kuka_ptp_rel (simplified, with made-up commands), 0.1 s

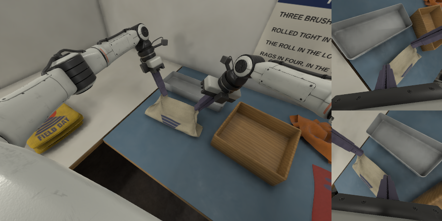R joints 86 2 -100 51 108 -58 21, 586 90 66, 7 43 -90, 41 -84 -37, 2. L joints 74 28 -63 35 92 -92 -29, 607 260 68, -7 -43 -90, -53 -75 40, 2. Torso joints 373. Base. Head 25 48. Camera 141 33 521, 61 28 -74, 42 -91 0

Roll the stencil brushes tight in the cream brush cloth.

R: PTP_REL {A1 -0.65, A2 -1.41, A3 0.12, A4 -2.85, A5 0.28, A6 -0.99, A7 -0.56}
R: GRIP(3.6)
L: PTP_REL {A1 0.08, A2 -1.22, A3 -0.33, A4 -2.17, A5 -0.58, A6 0.26, A7 0.39}
L: GRIP(3.5)
